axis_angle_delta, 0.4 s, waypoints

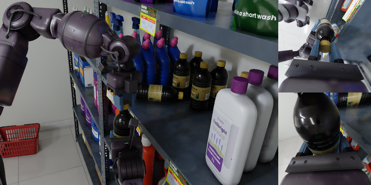R 503 174 -2, 24 97 -6, 97 -24 -1, 67. L 501 165 129, 1 1 -100, 98 19 1, 31. Camera 257 -483 492, 37 82 -43, 92 -40 3

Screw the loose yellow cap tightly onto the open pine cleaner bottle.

right position: -0.1 0.0 0.7; rotation: 0.57 -0.72 0.39 0.7; gripper: 6.2
left position: -0.1 0.0 -0.8; rotation: -0.01 0.01 -1.00 45.8; gripper: 2.4
